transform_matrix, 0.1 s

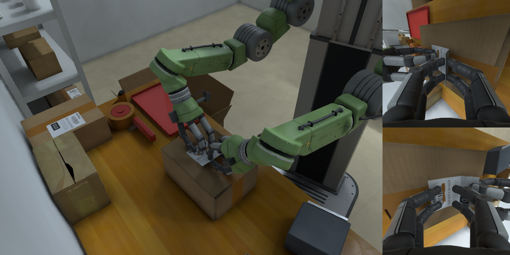R 504 -211 885, 11 48 -87, 19 85 50, 20, tips 18 -16 145, 18 20 147, -18 20 147, -18 -17 145. L 520 -143 897, -16 -69 -71, 16 69 -71, 0, tips 19 6 146, 18 -8 147, -18 -8 146, -18 6 146. Base. Camera 975 174 1536, -54 -48 -69, -61 79 -7
right matrix: -0.975 0.191 0.111 0.504 0.221 0.847 0.483 -0.211 -0.002 0.496 -0.868 0.885; gripper: 0.020; thumb: 0.018 -0.016 0.145; index: 0.018 0.020 0.147; middle: -0.018 0.020 0.147; ring: -0.018 -0.017 0.145
left matrix: -0.974 0.161 -0.160 0.520 0.227 0.686 -0.691 -0.143 -0.001 -0.709 -0.705 0.897; gripper: 0.000; thumb: 0.019 0.006 0.146; index: 0.018 -0.008 0.147; middle: -0.018 -0.008 0.146; ring: -0.018 0.006 0.146
base: 0.000 0.000 0.000

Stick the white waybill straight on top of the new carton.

right matrix: -0.975 0.192 0.108 0.503 0.221 0.845 0.487 -0.210 0.002 0.499 -0.867 0.881; gripper: 0.026; thumb: 0.018 -0.022 0.148; index: 0.018 0.020 0.146; middle: -0.018 0.020 0.146; ring: -0.018 -0.021 0.147
left matrix: -0.974 0.161 -0.161 0.520 0.228 0.686 -0.691 -0.147 0.000 -0.710 -0.704 0.899; gripper: 0.002; thumb: 0.019 0.009 0.146; index: 0.018 -0.009 0.147; middle: -0.018 -0.009 0.146; ring: -0.018 0.009 0.146
